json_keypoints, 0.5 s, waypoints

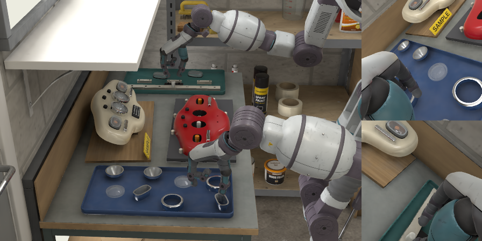R 605 -367 75, 0 0 -100, 98 19 0, 11, tips 21 36 153, 23 80 155, 9 54 93. L 457 386 68, -1 0 -100, -90 43 1, 41, tips 22 -16 153, 21 -100 155, 8 -54 93. Base. Camera 451 1592 925, 6 -88 -48, -100 -6 -1
{"right": {"points": [605.5, -367.4, 195.4, 590.0, -370.0, 75.4, 620.6, -364.0, 75.4], "thumb": [21.1, 35.7, 153.3], "index": [23.1, 80.5, 154.7], "middle": [8.9, 54.0, 92.7]}, "left": {"points": [457.5, 385.4, 187.8, 429.1, 398.7, 68.0, 484.4, 372.5, 67.7], "thumb": [21.5, -15.5, 153.5], "index": [21.5, -100.0, 154.7], "middle": [8.4, -54.2, 93.4]}, "base": [0.0, 0.0, 0.000]}

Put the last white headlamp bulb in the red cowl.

{"right": {"points": [607.8, -377.3, 191.4, 592.4, -380.6, 71.4, 623.1, -375.2, 71.4], "thumb": [21.2, 35.4, 153.3], "index": [22.6, 80.5, 154.6], "middle": [8.8, 53.8, 93.2]}, "left": {"points": [457.6, 385.9, 188.0, 429.1, 399.2, 68.2, 484.7, 373.0, 67.9], "thumb": [21.7, -15.2, 153.5], "index": [21.4, -99.7, 154.7], "middle": [8.4, -54.5, 93.8]}, "base": [0.1, 0.1, 0.000]}
